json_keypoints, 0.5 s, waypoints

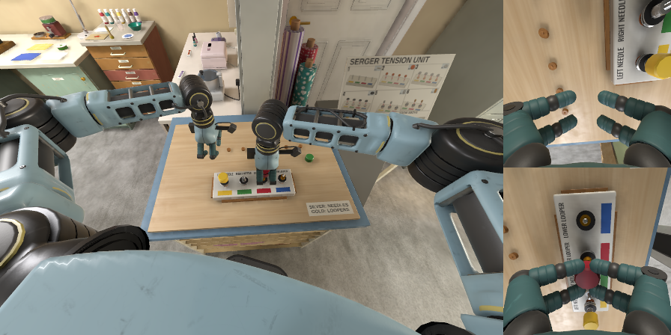R 404 55 94, 0 0 -100, -96 -28 0, 5, tips 19 -10 106, 19 11 107, -19 10 107, -19 -10 108. L 446 249 97, 0 0 -100, -98 -20 0, 24, tips 19 20 109, 19 -20 109, -19 -21 109, -19 21 109. Base. Head 15 57. Camera 122 21 561, 53 14 -84, 26 -96 0
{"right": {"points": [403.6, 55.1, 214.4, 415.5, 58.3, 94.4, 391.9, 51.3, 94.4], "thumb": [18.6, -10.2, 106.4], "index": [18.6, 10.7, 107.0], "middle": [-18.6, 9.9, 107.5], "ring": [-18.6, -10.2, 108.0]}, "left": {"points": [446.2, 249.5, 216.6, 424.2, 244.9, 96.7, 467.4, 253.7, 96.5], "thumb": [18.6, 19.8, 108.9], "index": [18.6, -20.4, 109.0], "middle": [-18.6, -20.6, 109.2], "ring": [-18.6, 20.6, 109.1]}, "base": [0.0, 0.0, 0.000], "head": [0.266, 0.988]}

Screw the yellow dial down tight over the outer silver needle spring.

{"right": {"points": [401.6, 55.3, 210.2, 411.0, 58.9, 90.2, 392.0, 52.5, 90.2], "thumb": [18.6, -3.7, 101.7], "index": [18.6, -1.1, 97.3], "middle": [-18.6, -2.5, 97.4], "ring": [-18.6, 2.6, 97.5]}, "left": {"points": [504.4, 295.9, 198.1, 492.1, 278.0, 78.1, 517.9, 313.5, 78.2], "thumb": [18.6, 20.6, 108.9], "index": [18.6, -20.9, 108.5], "middle": [-18.6, -20.5, 109.3], "ring": [-18.6, 20.7, 109.1]}}
